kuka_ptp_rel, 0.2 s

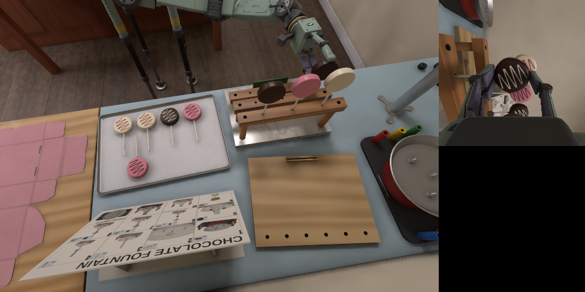R joints -91 69 54 73 -105 -35 -49, 760 576 226, 99 12 0, 0 3 100, 65. Torso joints 584. Base. Camera 1156 245 694, -40 2 -92, 14 99 -4

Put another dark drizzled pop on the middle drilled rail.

PTP_REL {A1 0.01, A2 -0.72, A3 -0.18, A4 0.25, A5 0.37, A6 -0.03, A7 0.30}
GRIP(61.8)
